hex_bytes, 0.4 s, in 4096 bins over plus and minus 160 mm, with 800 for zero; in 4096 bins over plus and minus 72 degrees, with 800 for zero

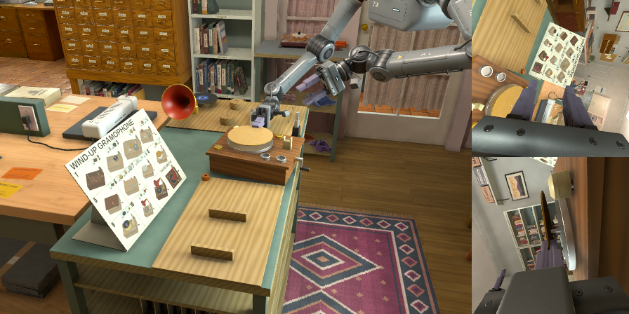R 76 672 1447, -33 0 -94, 0 100 0, 2. L 211 454 1216, -85 47 -24, -47 -88 -5, 43. Base. Camera 798, 0 49 87, 100 1 0

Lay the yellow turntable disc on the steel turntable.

7F981D7FF7F28007FBFFF8008008008008008008B6800800800
